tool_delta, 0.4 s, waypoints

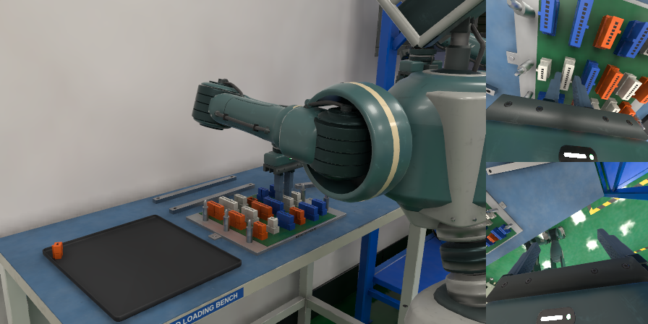R 476 211 1256, 0 100 0, 90 0 43, 110. L 112 437 1154, 0 100 0, -74 0 -68, 23. Base. Camera 483, 0 29 96, 100 -1 0

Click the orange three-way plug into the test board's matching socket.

R500500500 L494521460500500500504 B500500500
